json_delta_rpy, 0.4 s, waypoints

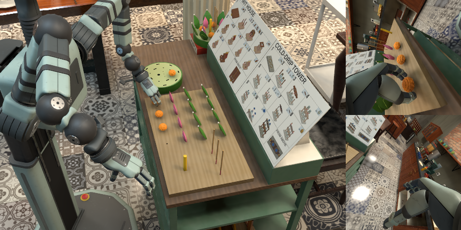R 443 -330 439, 0 0 -100, 100 0 0, 81, tips 13 -10 103, 18 89 104, 3 90 105, -11 90 102. L 275 411 45, 24 25 -94, -71 70 0, 41, tips 12 -13 104, 20 -66 105, 5 -67 105, -8 -33 55. Base. Camera 695 -876 1214, -19 71 -68, 97 24 -2

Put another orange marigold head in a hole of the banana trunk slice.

{"right": {"position": {"x": 0.1, "y": -0.4, "z": -0.1}}, "left": {"position": {"x": 0.6, "y": 0.9, "z": -3.9}, "rotation": {"roll": 0.0, "pitch": 0.1, "yaw": 0.0}, "grip": 0.43, "thumb": {"thumb_x": 0.2, "thumb_y": -4.6, "thumb_z": -0.2}, "index": {"index_x": 0.0, "index_y": 3.1, "index_z": 0.0}, "middle": {"middle_x": 0.0, "middle_y": 3.2, "middle_z": 0.0}, "ring": {"ring_x": 0.0, "ring_y": -0.5, "ring_z": 0.5}}, "base": {"forward": 0.0, "left": -0.1, "turn_left": 0.0}}
